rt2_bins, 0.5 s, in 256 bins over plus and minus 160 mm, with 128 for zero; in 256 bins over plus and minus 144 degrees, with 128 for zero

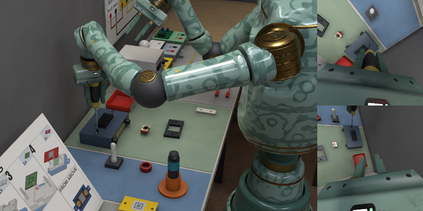R 535 -91 280, 49 49 -72, 84 -6 54, 28. L 565 180 173, 1 -4 -100, 81 59 -1, 32. Base. Camera 55 1294 900, 23 -82 -52, -96 -27 1

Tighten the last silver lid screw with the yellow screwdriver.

0 128 128 128 128 128 128 190 130 130 128 128 128 114 255 128 128 128
